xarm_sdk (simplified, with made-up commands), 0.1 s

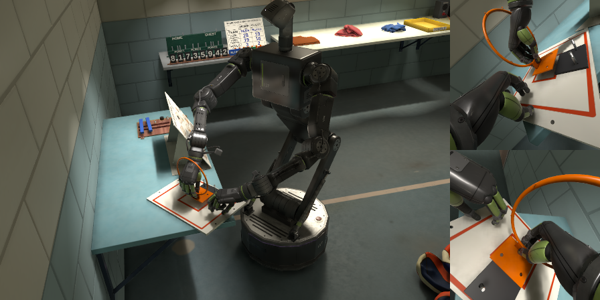R 640 14 768, -6 0 -100, 95 32 -6, 0, tips 18 42 124, 22 58 126, 5 54 125, -12 50 121, -28 52 109. L 631 137 739, 26 -32 -91, -57 71 -41, 30, tips 15 -25 124, 24 -69 125, 6 -70 125, -10 -40 66, -22 -39 59. Base. Camera 1428 1037 1724, -59 -62 -51, -70 71 -6
right.set_servo_cartesian([640.2, 13.6, 767.6, -176.5, -0.9, 108.7])
right.set_gripper_position(0)
right.move_thumb(17.8, 41.9, 124.2)
right.move_index(22.5, 58.4, 125.8)
right.move_middle(5.0, 54.4, 124.8)
right.move_ring(-12.2, 50.3, 121.0)
right.move_little(-28.0, 52.2, 109.3)
left.set_servo_cartesian([631.0, 136.8, 738.8, -155.7, 0.3, -141.1])
left.set_gripper_position(263)
left.move_thumb(15.3, -24.7, 124.2)
left.move_index(24.0, -69.3, 125.3)
left.move_middle(6.5, -69.5, 125.0)
left.move_ring(-10.0, -40.3, 65.7)
left.move_little(-21.6, -39.1, 59.5)
base.move(0.0, 0.0, 0.0)

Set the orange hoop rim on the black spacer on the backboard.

right.set_servo_cartesian([635.3, 11.5, 787.7, -178.3, -0.7, 108.5])
right.set_gripper_position(4)
right.move_thumb(18.7, 80.0, 101.2)
right.move_index(19.7, 34.9, 114.7)
right.move_middle(5.0, 43.0, 118.9)
right.move_ring(-11.9, 46.8, 119.3)
right.move_little(-27.9, 52.6, 109.3)
left.set_servo_cartesian([628.2, 138.4, 729.4, -156.0, 0.2, -141.2])
left.set_gripper_position(402)
left.move_thumb(13.4, -8.9, 124.7)
left.move_index(24.0, -69.5, 125.3)
left.move_middle(6.4, -69.7, 125.1)
left.move_ring(-10.1, -40.4, 65.8)
left.move_little(-21.3, -39.1, 59.5)
